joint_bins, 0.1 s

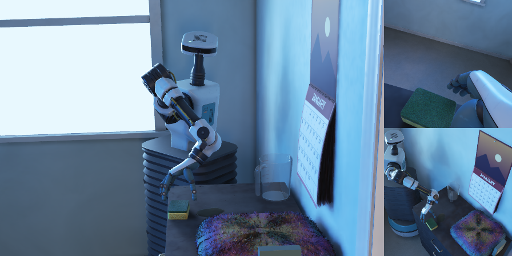R joints -29 138 89 -83 76 -13, 435 -522 921, 26 -32 -91, -78 -63 0, 89, tips 15 -5 124, 21 99 126, 4 99 125, -12 100 122, -28 99 105. Torso joints 225. Camera 1654 -1702 1605, -67 69 -25, 72 69 -3

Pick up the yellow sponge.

125 128 127 128 126 129 234 128 128 128 128 128 128 128 128 128 128 128 128 128 128 128 128
